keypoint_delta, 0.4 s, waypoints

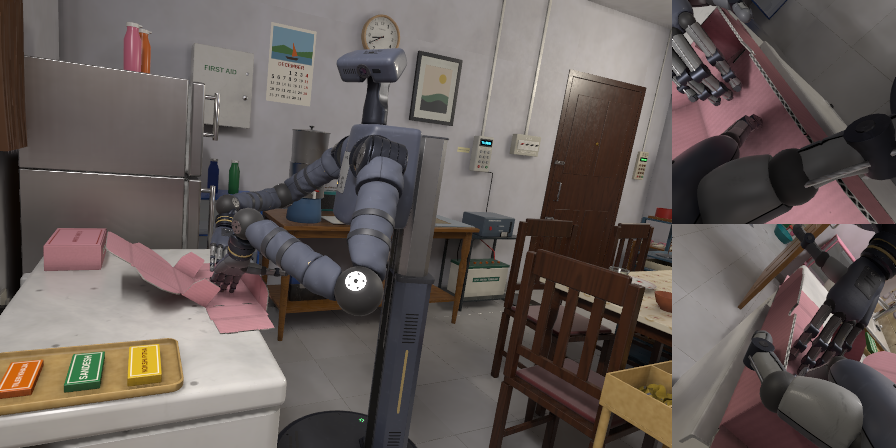R -285 413 1206, -10 98 -18, 36 -13 -92, 11, tips 79 80 72, 21 104 125, 4 107 126, -12 107 122, -29 103 103. L -207 419 1005, 1 97 -26, 42 -24 -88, 96, tips 122 -1 32, 25 -144 96, 2 -157 97, -18 -144 97, -39 -120 89. Base. Camera 1281, 2 19 98, 99 -10 0

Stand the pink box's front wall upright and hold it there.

R485517496523502494519501503t498500501i500502500m500501500r500500500l501502500 L499508503506490491511502490t500500499i501501501m507504504l500500498 B500500500
